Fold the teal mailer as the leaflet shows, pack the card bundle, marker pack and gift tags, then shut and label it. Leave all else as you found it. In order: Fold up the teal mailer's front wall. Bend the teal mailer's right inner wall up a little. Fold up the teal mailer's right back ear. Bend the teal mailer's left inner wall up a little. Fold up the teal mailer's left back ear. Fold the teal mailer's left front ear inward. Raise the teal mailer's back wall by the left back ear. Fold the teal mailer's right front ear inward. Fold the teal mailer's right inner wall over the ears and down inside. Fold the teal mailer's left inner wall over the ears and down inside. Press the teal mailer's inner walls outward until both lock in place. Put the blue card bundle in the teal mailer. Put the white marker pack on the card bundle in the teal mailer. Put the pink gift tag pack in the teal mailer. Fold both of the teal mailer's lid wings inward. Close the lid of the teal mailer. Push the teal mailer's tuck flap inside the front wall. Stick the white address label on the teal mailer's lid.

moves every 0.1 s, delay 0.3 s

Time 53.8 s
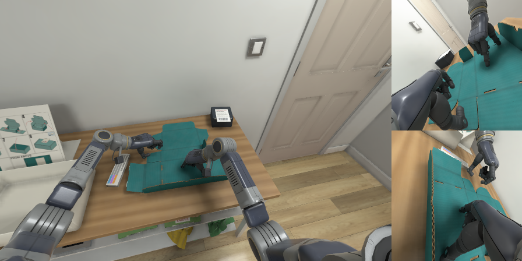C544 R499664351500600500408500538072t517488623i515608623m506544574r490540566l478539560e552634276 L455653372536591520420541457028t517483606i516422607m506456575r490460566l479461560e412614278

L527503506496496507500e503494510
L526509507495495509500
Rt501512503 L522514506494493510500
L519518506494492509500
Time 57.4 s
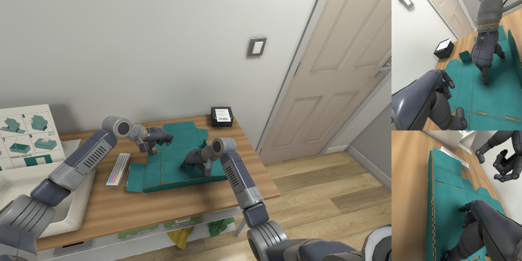C544 R499664351500600500408500539075t515487622i516610622m506544574r490540566l478539560e552634276 L465639362503600504426505432029t516483607i516422607m506456575r490460566l479461560e403604279

hold
hold
Rt500507501i500500499
L498501501500501500500
R501506498 L484510508500505499500
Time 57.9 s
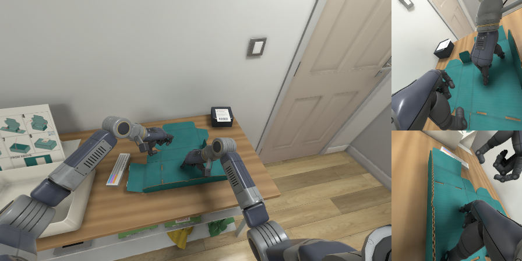C544 R499664351500600500408500538075t515485622i516607623m506544574r490540566l478539560e552634276 L465639362503600504426505432029t516483607i516422607m506456575r490460566l479461560e403604279

R500508499 L469521516501509497500
L462526520501510497500
L463526519502511497500
Rt499507502i499502499 L471530515502511497500e510497512
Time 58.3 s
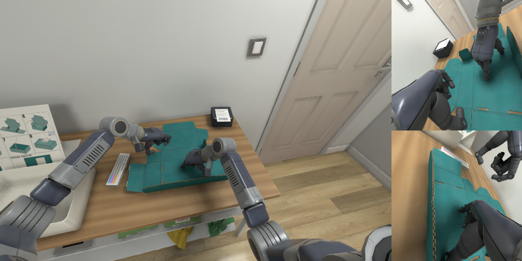C544 R499664352500600500408500538074t515486622i516607623m506544574r490540566l478539560e552634276 L457644366506600504422507438029t516483607i516422607m506456575r490460566l479461560e403605279

L480536510502510498500
L490533505
R501508498 L498528500500502500500
Ri500503498 L501521500
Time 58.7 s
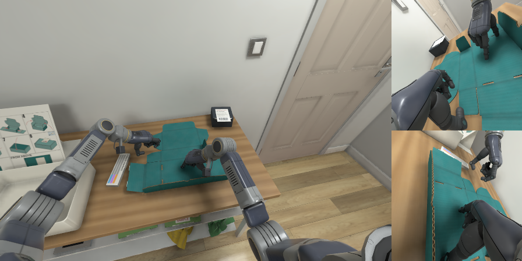C544 R499664352500600500408500538075t515485621i515606623m506544574r490540566l478539560e552634276 L445657372511599505413512452029t516483607i516422607m506456575r490460566l479461560e408605284

Rt499507501 L501516500
Ri500503498 L503508500
Ri500503498 L505502500
Rt500507502i500503498 L507502501
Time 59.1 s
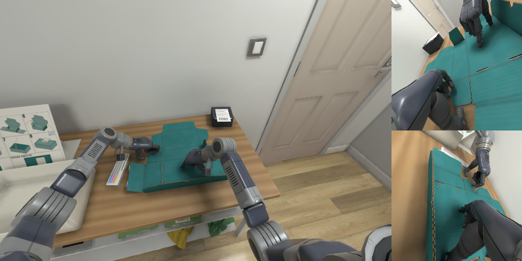C544 R499664351500600500408500538075t515486622i515607623m506544574r490540566l478539560e552634276 L444667373512599505413513453029t516483607i516422607m506456575r490460566l479461560e412607286

Ri500503498 L507502501
Ri500503498 L507502500
L508501500
Ri500504498 L508497500502500497500
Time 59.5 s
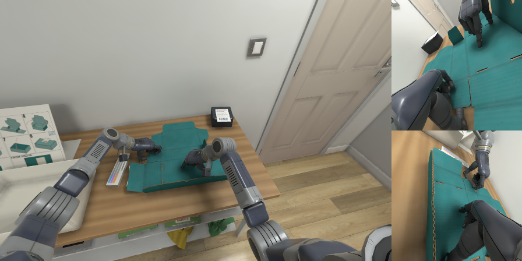C543 R499664352500600500408500538075t515485621i515607623m506544574r490540566l478539560e552634276 L446667373511599505413512453030t516484607i516422607m506456575r490460566l479461560e413607286

Rt500507502 L508491500503500495500
L509482500504500491500
L512476500506500488500t503498499e495504492
Ri502505497 L514475500507500488500e496506491
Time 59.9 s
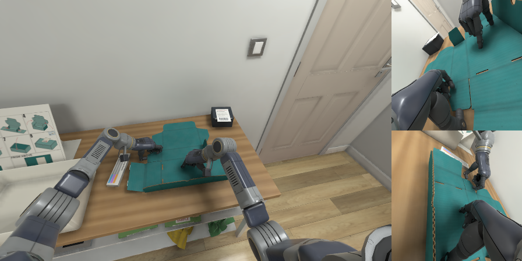C544 R499664352500600501408500538075t515485622i514606623m506544574r490540566l478539560e552634276 L448665373516598508413518454031t514485607i516422607m506456575r490460566l479461560e413608285

L511479500506500489500
Ri502505498 L507488500503500493500
Ri503505498 L503496500501500497500t499500500
hold
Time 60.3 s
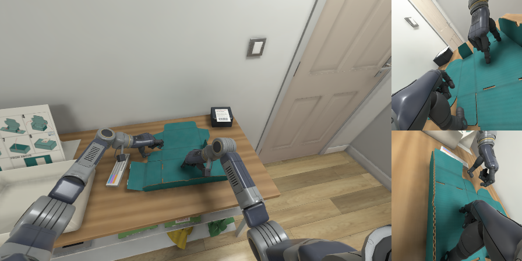C544 R499664352500600501408500539074t515486622i514607623m506544574r490540566l478539560e552634276 L453656374531594516417535456029t517483607i516422607m506456575r490460566l479461560e411611281

Rt499506501
hold
hold
Ri502504498
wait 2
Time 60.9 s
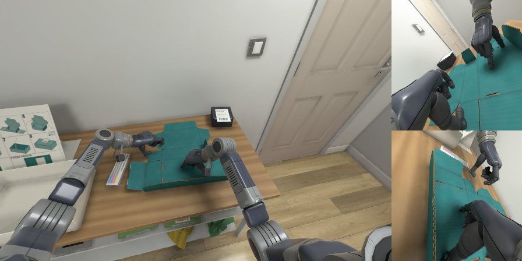C544 R499664352500600500408500539075t515486622i515608623m506544574r490540566l478539560e552634276 L454655374533593517418538456029t516483607i516422607m506456575r490460566l479461560e412611281

Ri502503498
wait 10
Ri503503498
hold
hold
hold
hold
Ri502503498
Rt498507501
hold
hold
Rt498507502i501502499
hold
hold
Ri502503498
hold
Rt499507501i502504498
hold
Rt499507501
hold
hold
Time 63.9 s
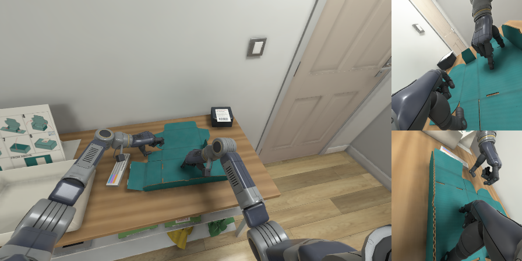C544 R499664352500600500408500539075t515486622i515608623m506544574r490540566l478539560e552634276 L454655374533593517418538456029t516483607i516422607m506456575r490460566l479461560e412611281

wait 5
L490504502497495504500
L481510504495491508500
L479514505495489508500
L482517504494490508500
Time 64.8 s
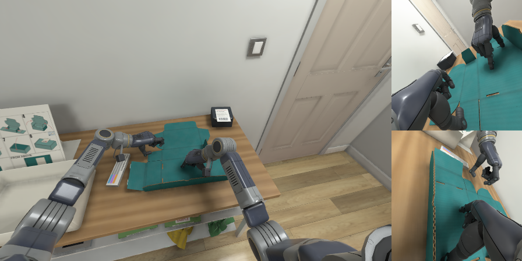C544 R499664352500600500408500539075t515486622i515608623m506544574r490540566l478539560e552634276 L452656374531594516419535453029t516483607i516422607m506456575r490460566l479461560e411611281

L490517503495491507500
L497516503496493506500
L501515501497494505500
L502512501498495504500
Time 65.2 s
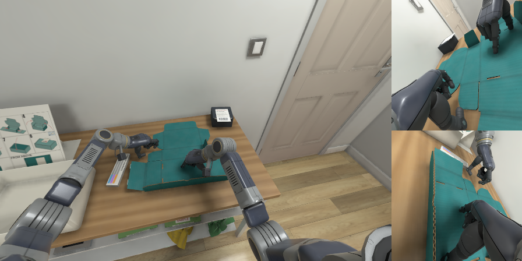C544 R499664352500600500408500539075t515486621i515608623m506544574r490540566l478539560e552634276 L444663376517598512424521439029t516483607i516422607m506456575r490460566l479461560e410610281

L503507500499497502500
Ri502502499 L505502500
L507502500
L508502501t501501500e500497503
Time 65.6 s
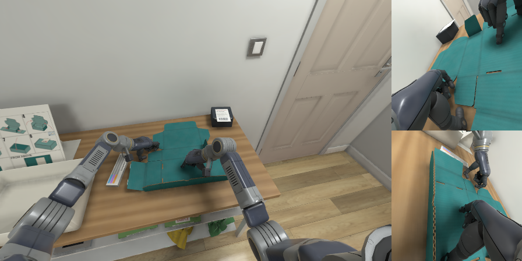C543 R499664352500600501408500539075t515486621i515608623m506544574r490540566l478539560e552634276 L444667377511599510428514433029t515483607i516422607m506456575r490460566l479461560e411610281

L507502500e500497503
L508502500t502500500e502500502
Le503502502
hold
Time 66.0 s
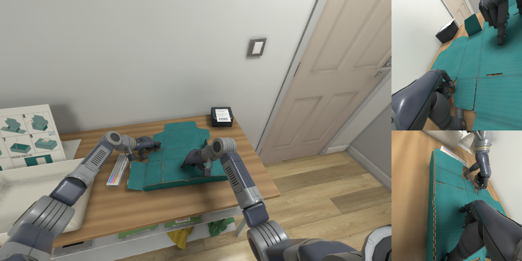C543 R500665352500600501408500539075t515486621i515607623m506544574r490540566l478539560e552634276 L446667377510599510428514432031t514485607i516422607m506456575r490460566l479461560e411610282

Lt504498499
hold
Lt505497499
Rt500507502
Lt505497499
Ri503503499 Lt505497499
Ri503504498
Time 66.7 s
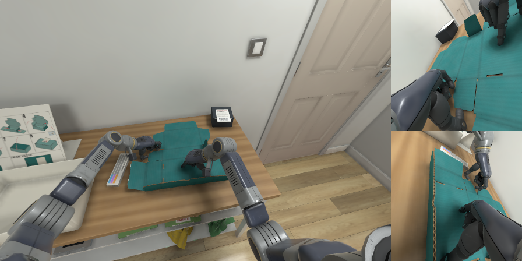C543 R500664352500600501408500539075t515485621i515607623m506544574r490540566l478539560e552634276 L446667378510599509427514433030t515484607i516422607m506456575r490460566l479461560e411609282

Lt505497499
Ri503504498
Ri503504498
Lt506498499
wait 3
L509497499501500497500t506498499
Ri502504498 L509492498503500496500
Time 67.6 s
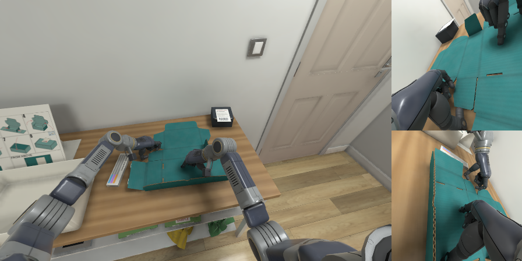C543 R500664352500600501408500539075t515485622i515607623m506544574r490540566l478539560e552634276 L446667378510599510427514433029t515483607i516422607m506456575r490460566l479461560e411609282

L508492498503500496500
hold
hold
Lt507498498
Ri502505498
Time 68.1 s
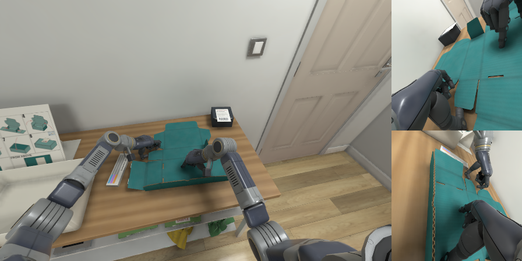C544 R500664352500600501408500539075t515485622i515607623m506544574r490540566l478539560e553634276 L447665378514598513428519433029t515483607i516422607m506456575r490460566l479461560e410611280

hold
Lt506499499
Lt502501500
Ri502503498 Lt496502501
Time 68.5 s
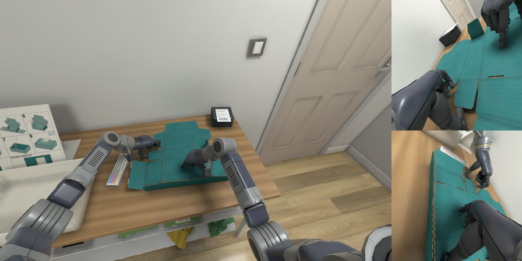C544 R500664352500600501408500539076t515485622i515608623m506544574r490540566l478539560e552634276 L447665377514598513428519433027t519481606i516422607m506456575r490460566l479461560e411611280

Ri501502498 Lt495502501
Ri501502499 Lt496502501
Ri501502499 Lt498501500
Ri501501499
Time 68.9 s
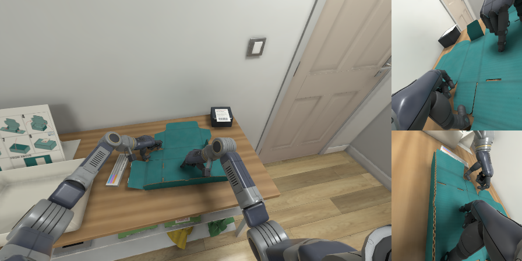C544 R499664352500600500408500539076t515485622i516609622m506544574r490540566l478539560e552634276 L448665377515598513428519433028t518483606i516422607m506456575r490460566l479461560e410611280

Lt499500500
hold
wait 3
Ri501501499
Ri501501499
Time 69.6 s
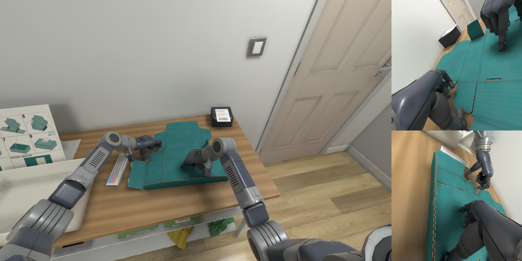C544 R499664352500600500408500539076t515485621i515608623m506544574r490540566l478539560e552634276 L448665377515598513428519433029t516483607i516422607m506456575r490460566l479461560e410611280

Ri501501499
Ri501501499
Ri501501499
Ri501501499
Ri501501499
Ri501501499
Ri501501499
Ri501501499
hold
hold
Rt499507501
hold
hold
hold
hold
hold
hold
Ri501501499
Ri501501499
Ri501501499
Ri501501499
Ri501501499
Ri501501499
Ri501501499
hold
hold
Ri501500500
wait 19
Ri502500500
hold
hold
hold
hold
hold
hold
hold
Ri501500500
hold
hold
hold
hold
hold
hold
hold
Ri501500499
L498500502499498502500
L493501506498495506500
L492505507497493508500
L496509504497493508500
Ri501501499 L501508502498495506500
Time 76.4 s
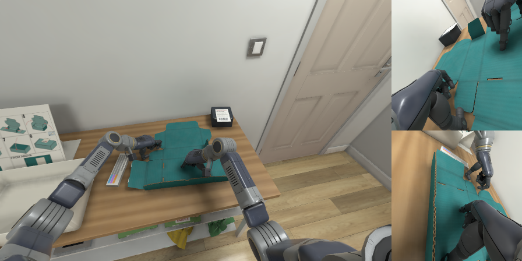C544 R499664352500600501408500539076t515485621i515608623m506544574r490540566l478539560e552634276 L446665379510599512430515430029t516483607i516422607m506456575r490460566l479461560e410610281

Ri501501499 L505503501
L507502501499499501500
L507501500
L508501500
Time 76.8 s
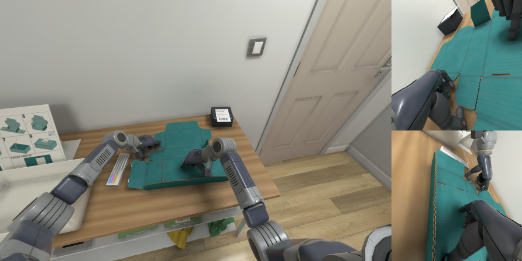C544 R499664352500600501408500539076t515485621i515608623m506544574r490540566l478539560e552634276 L446668380501600509434507425029t516484607i516422607m506456575r490460566l479461560e411608283

L509502500t502499499
Rt500507502 L508501500t504499499
Lt505498499
L507501499t506498499
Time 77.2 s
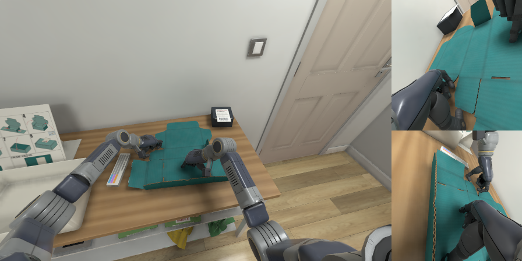C543 R500664352500600501408500539076t514485621i514607623m506544574r490540566l478539560e552634276 L447668380500600508435506424030t513485607i516422607m506456575r490460566l479461560e412608284

Lt506498499
Ri503503499 L507501499t507498499
Rt500508502
Lt508498499
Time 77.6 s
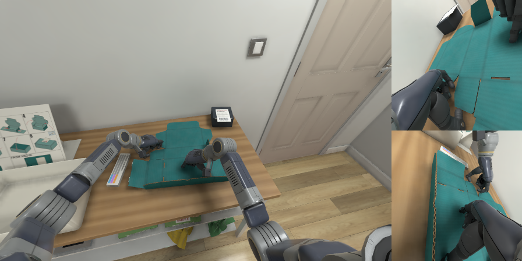C544 R500664352500600501408499539076t515484621i514607623m506544574r490540566l478539560e552634276 L447668381500600508435506425030t513484607i516422607m506456575r490460566l479461560e412608284

L507501498500500499500t508498499
hold
Ri503503499 L508501498t509498499
hold
Ri504503499
hold
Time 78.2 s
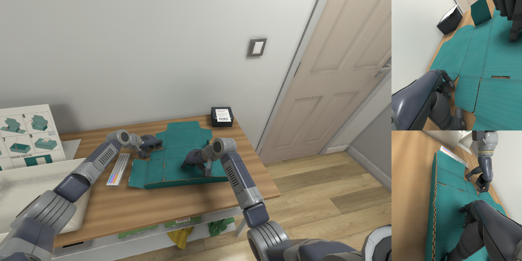C544 R500664352500600501408500539076t515485621i515607623m506544574r490540566l478539560e553634276 L447668381500600508435506425029t515483607i516422607m506456575r490460566l479461560e412608284

Ri504503498
L509501498t509499498
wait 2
Ri503504498
hold
Lt506500499
Ri502504498
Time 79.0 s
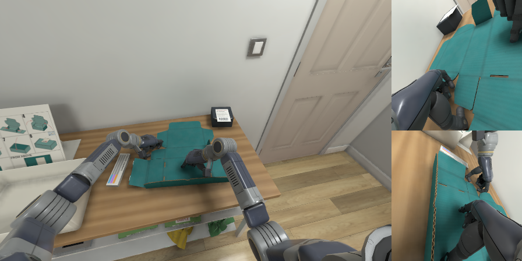C544 R500664352500600501408500539076t515485621i516607623m506544574r490540566l478539560e552634276 L448668381500600508435507425029t517483607i516422607m506456575r490460566l479461560e412608284

Lt506501499
Ri502504498
Ri502504498 Lt505501499
Ri502504498
Rt499508502i502504498 Lt504501499
Ri502504498
Ri502504498 Lt504501499
Ri502504498 Lt504501499
Ri502504498 Lt503501499
Ri502504498
hold
Lt503500499
Rt498508502
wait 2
L503501499501502498500
Rt499508501 L501500499501504496500t503500499
L501496498503505491500
